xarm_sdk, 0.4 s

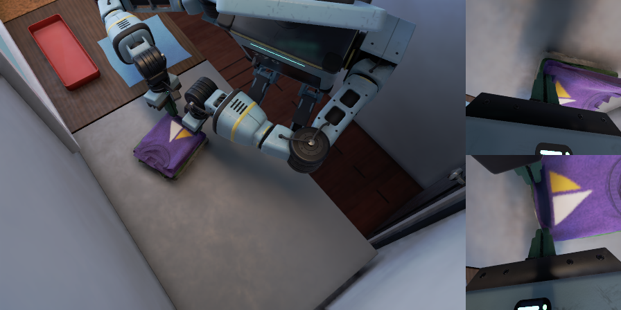R 369 -250 849, 4 24 -97, 100 -10 1, 2. L 382 -150 849, -1 -14 -99, 100 -10 0, 3. Base. Camera 833 185 1827, -39 -18 -90, -47 88 2
right.set_servo_cartesian([368.6, -250.4, 849.5, 179.2, -14.1, 84.7])
right.set_gripper_position(18)
left.set_servo_cartesian([382.2, -150.3, 848.9, 179.7, 8.2, 84.4])
left.set_gripper_position(27)
base.move(0.0, 0.0, 0.0)

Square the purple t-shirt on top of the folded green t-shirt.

right.set_servo_cartesian([364.8, -250.9, 849.6, 179.8, -14.2, 84.6])
right.set_gripper_position(35)
left.set_servo_cartesian([378.1, -150.8, 848.7, 180.5, 8.0, 84.4])
left.set_gripper_position(12)
base.move(-0.1, 0.0, 0.0)
